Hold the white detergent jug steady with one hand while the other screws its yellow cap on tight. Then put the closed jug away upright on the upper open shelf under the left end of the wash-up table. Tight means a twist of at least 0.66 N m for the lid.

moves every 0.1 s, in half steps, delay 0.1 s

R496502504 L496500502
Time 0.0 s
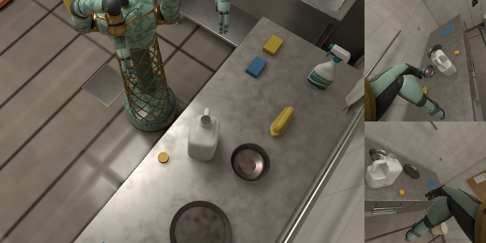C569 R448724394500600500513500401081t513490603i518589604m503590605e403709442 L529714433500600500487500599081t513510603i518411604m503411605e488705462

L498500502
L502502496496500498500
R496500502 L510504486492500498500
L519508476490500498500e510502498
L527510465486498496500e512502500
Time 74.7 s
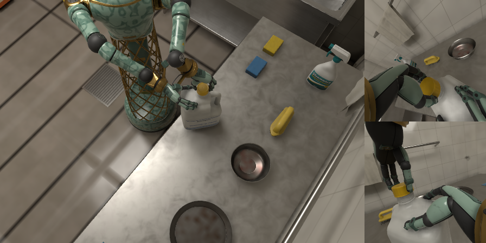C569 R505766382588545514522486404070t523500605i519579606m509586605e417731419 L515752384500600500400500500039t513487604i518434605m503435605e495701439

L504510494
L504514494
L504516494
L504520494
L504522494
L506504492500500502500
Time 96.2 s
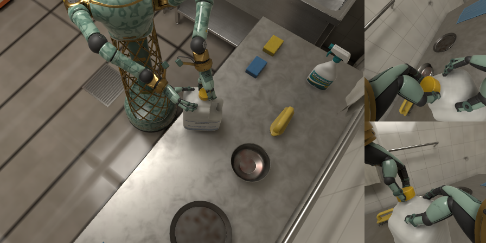C569 R505767381588545512521485403062t528508605i519578606m508586604e417730419 L518757381498600499454500589037t523484604i511433605m500437605e514699456

R506498510t488482498i499508499m497502501 L496502498494508512500t498502500i499497500m500497500
R498494510t486480497i499510498m496502501 L500502502489504522500t498502500i499496500m500496500
R488488508t486485495 L504500506483500532500t496510499i501491500m501491500
R470482503t489490496i500503499m497500501 L504498508477500543500t493516499i503486500m500486500
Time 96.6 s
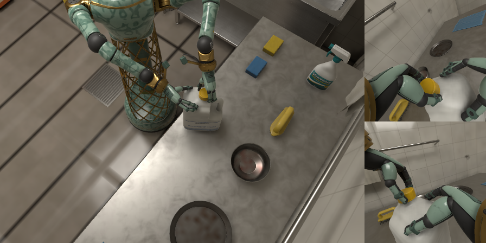C569 R505765381587547514523488403081t516491604i518586605m505588605e417728419 L517757380485599493457500591046t523490604i511429605m500433605e519702459

R452476499502502500500t497499499 L502500508475498553500t490515499i503489500m501490500
R430474496504504500500t502504502m500499500 L500500508472498557500t493506500i505496500m503494500
R414476494504504500500m501500500 L498502506470498557500t496499500i504503500
R402478489506506500500t503504502 L498506506470498557500t499496501
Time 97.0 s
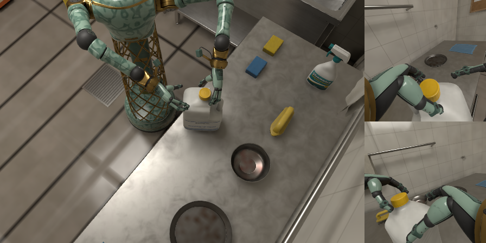C569 R494761380587547514521490403081t511488603i518587605m503588606e408720417 L518756380448581475457500590071t513504604i515418605m502422605e530713468

R396484489508506500500 L500508506470498557500i502503500
R398488489508506500500 L502510508473498555500i501501500
R400490489508508500500 L502510508475498553500
R398490489508508502500 L500508508475498549500
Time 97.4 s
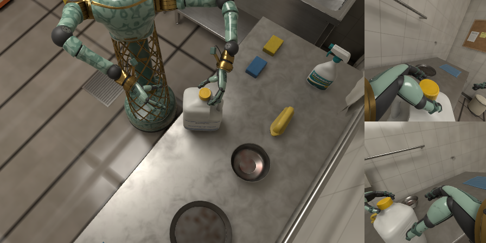C569 R473757377588546512516495401081t513491604i518587605m504588606e389713416 L518757380421546460455500589067t513500604i518422605m503421605e536731473

R398488491508508502500 L500508506477498543500
R408490492506506500500 L498506504483498534500
R424492492506506500500 L496504502487498526500
R442494494 L496502502
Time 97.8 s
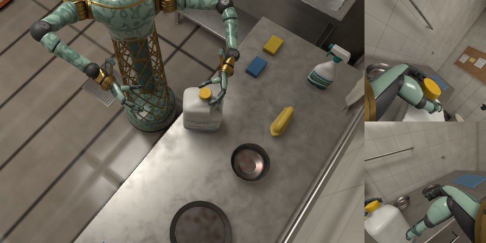C569 R453754375589545509510500401081t513491604i518587605m504588606e371712420 L518758380412515454454500589066t513500605i518422605m503421605e537738474

R462496497504502502500 L498500502498500506500
R482498500
R494500502 L498500504
hold
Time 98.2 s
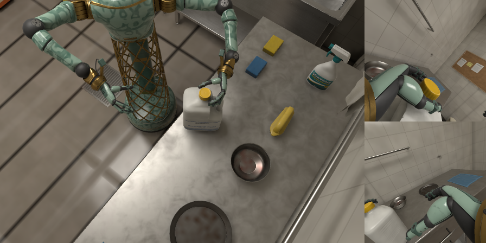C569 R446754374588546509509503400081t513491604i518587605m504588606e364712422 L518758380412510454454500589066t513500605i518422605m503421605e537739473

hold
hold
hold
L494498504
R494500504 L492498506
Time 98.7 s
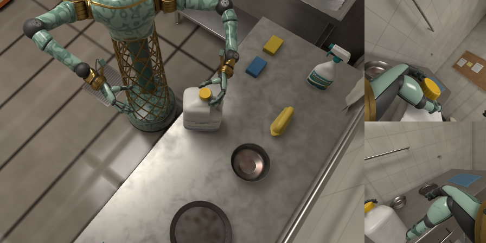C569 R446754374588546509509503400081t513491604i518587605m504588606e364712422 L518758380412510454454499589066t513500605i518422605m503421605e537739473

R494500504 L492496508
R494500504
hold
hold
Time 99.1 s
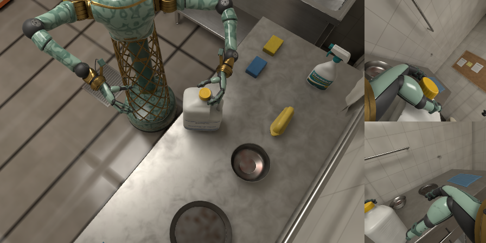C569 R446754374588546509509503400081t513491604i518587605m504588606e364712423 L517757381412510454453499589066t513500605i518422605m503421605e537739474

hold
L498502502t500494500i500508500m500507500
L498502500t500488500i500513500m500512500
Li500513500m500512500
Lt500489500i500512500m500512500
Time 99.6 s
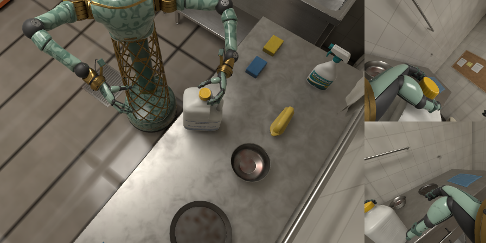C569 R446754374588546509509503400081t513491604i518587605m504588606e363712423 L517758381412510454454499589056t513495605i518428605m503427605e537739474

Lt500490500i500507500m500511500
L496500504t500494500i500504500m500502500
Lt501477495i500514497m500506498
Lt503461486i499525492m500511495
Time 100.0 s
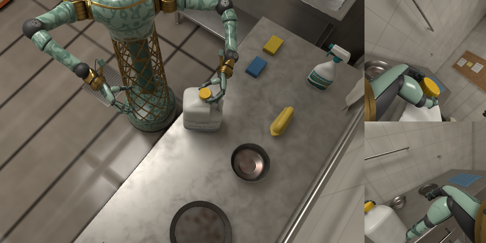C569 R446754373588546509509503400081t513491604i518587605m504588606e363712423 L517758380412510454454499589042t513489605i518435606m503435606e537739474

L496498504t504457483i499529490m501515495
L498494504t504456481i499532488m501518494
L500490504m501516495
L500484504
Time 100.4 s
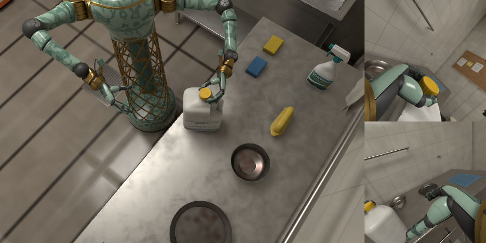C569 R445754374588546509509503400081t513491604i518587605m504588606e363712423 L517758381412510454454499589037t513486605i518435605m502436605e537739474

L498478506
L496474514
L495472524
L497468536498502498500
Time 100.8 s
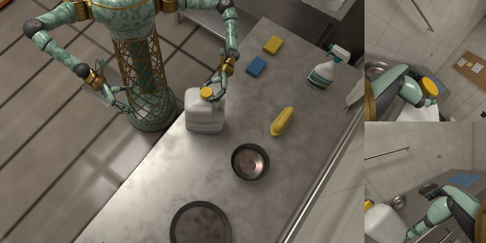C569 R446754373588546509509503400081t513491604i518587605m504588606e363712423 L518755382412510454453499589037t508486604i516436605m501436605e537739477

L501470546498504498500t510458482i501531489m503516495
L507474556500506500500
L508478566500506500500t509459483i501530490
L510482578500508500500
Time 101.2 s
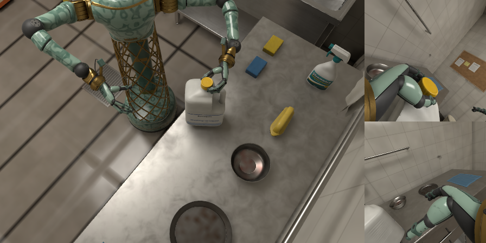C569 R446754374588546509509503400081t513491604i518587605m504588606e363712423 L519750390411510456456500590037t510486604i516436605m501436605e537739485

L510484590498508500500
L511488598498508500500t507460484m502514496
L509492604500510500500i497528491e478502561
L507494606500510500500t508461485
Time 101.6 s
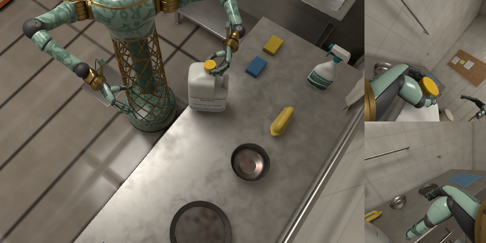C569 R446754374588546509509503400081t513491604i518587605m504588606e363712423 L522748408409510460460500592037t510486604i520436605m503436605e534742500

L507492606498510500500t509461485
L505492608498510500500
L503494608498508500500
L503496606498508500500
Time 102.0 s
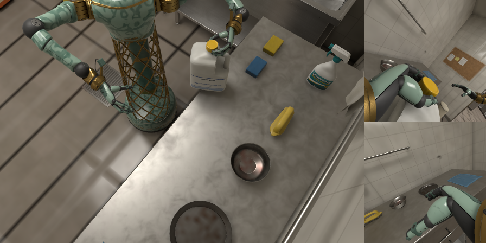C569 R446754374588546509509503400081t513491604i518587605m504588606e363712423 L525747432407510466466499594038t512486605i515436605m502437605e526743514

L503496606498508500500
L501496606498508500500
L499496606500508500500
L499498604500508500500
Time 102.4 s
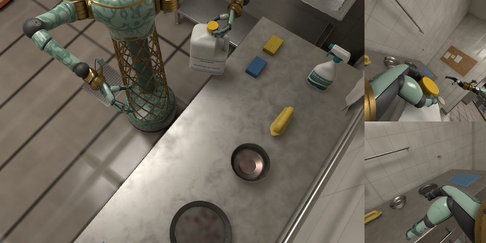C569 R446754374588546509509503400081t513491604i518587605m504588606e363713423 L526747454405510470470500595037t512486605i515436605m502437605e517743524

L497502600498506500500
L496510588
L496520576498500500500t505462485i502527491m502512496
L496530564498496500500e492478506
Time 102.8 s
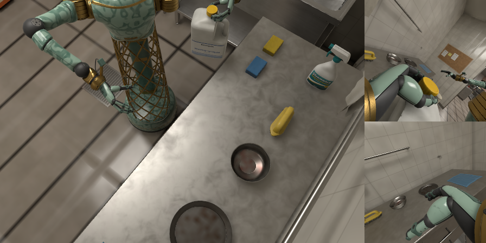C569 R446754374588546509509503400081t513491604i518587605m504588606e363713422 L526749476404510473473499596037t513486605i515436605m502437605e511743529

L495538552498492500500e502458504
L493550538498488498500t505459483i498529490m502513496e504470500
L493560526500486498500t507457481i498530489m502514495e506498496
L492570516500484498500t508456481m502515495e502514498
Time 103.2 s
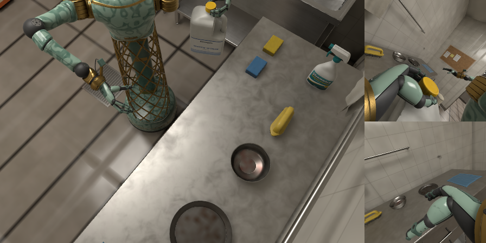C569 R446754374588546509509503400081t513491604i518587605m504588606e363713422 L525758487406510467467500594037t511487604i518436605m502437605e508738530

L492576506500480498500i499531489e502522498
L490580500500478500500e510524494
L490582496498478500500t508458482i494529489m499514495e510526490
L488578496500478498500t510460484i499528491m501514496e512532490
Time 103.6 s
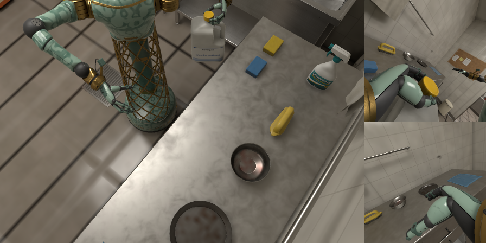C569 R446754374588546509509503400081t513491604i518587605m504588606e363713422 L524775488412509454453499588037t509486604i517437605m503437605e509742530

L490572498502480498500t510461485i498527491m501513496e508536490
L492562500500482498500t507460484i494528490e506536488
L492554498500484498500e506534488
L492542498500488498500t507461485i499527491e508526488
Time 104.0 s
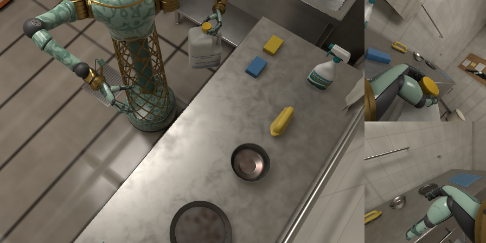C569 R446754374588546509509503400081t513491604i518587605m504588606e363713422 L523792486420509440440500580037t513487605i518436605m502437605e510750528

L494532500500492498500t507458482i499530490m502513496e504524490
L496524500502494498500e504518492
L496516500502496500500e506510492
L496506500500498500500
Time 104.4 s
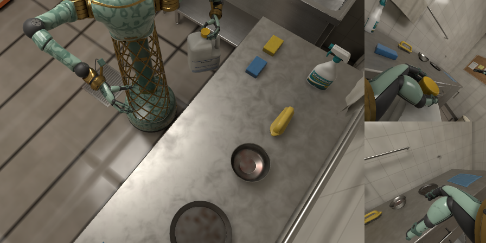C569 R446754374588546509509503400081t513491604i518587605m504588606e363713422 L523800486425510435434500575037t514487605i522437605m504438605e510755526

L496498502
Lt508459483
hold
Lt508460485i494528490m500512496
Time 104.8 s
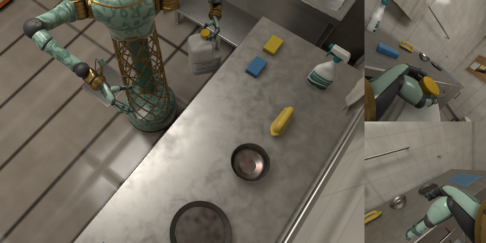C569 R446754374588546509509503400081t513491604i518587605m504588606e363713422 L522802485426510434434499575037t513487604i523437605m504437605e510755526

hold
hold
hold
Lt507459484m501512496
